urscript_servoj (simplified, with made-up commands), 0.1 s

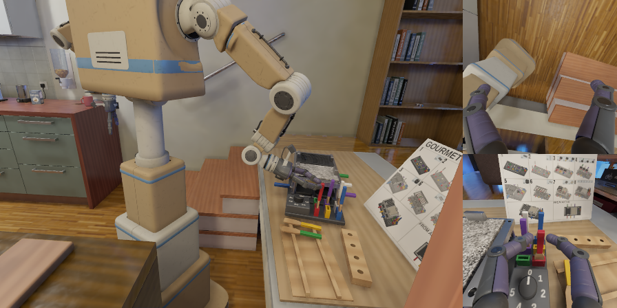R joints 19 53 -88 89 -42 -106 -76, 197 -580 144, 30 -90 -31, -95 -32 1, 20, tips 0 -19 146, 0 18 146. L joints 68 91 -124 136 -44 -36 -13, 105 415 179, 1 0 -100, 67 75 1, 126, tips 0 90 136, 0 -90 137. Torso joints 751. Base. Camera -570 -741 515, 78 51 -35, 56 -83 3
right: servoj([0.3378, 0.9189, -1.5299, 1.5532, -0.7376, -1.8583, -1.3318])
right: rq_move(214)
right: set_thumb([0.000, -0.019, 0.146])
right: set_index([0.000, 0.018, 0.146])
left: servoj([1.1872, 1.5879, -2.1590, 2.3740, -0.7668, -0.6360, -0.2215])
left: rq_move(0)
left: set_thumb([0.000, 0.090, 0.136])
left: set_index([0.000, -0.090, 0.137])
set_torso([0.751])
set_base([0.000, 0.000, 0.0000])

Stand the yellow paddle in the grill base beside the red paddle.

right: servoj([0.2555, 0.9814, -1.3974, 1.7123, -0.7082, -1.8849, -1.4368])
right: set_thumb([0.000, -0.018, 0.146])
left: set_index([0.000, -0.089, 0.136])
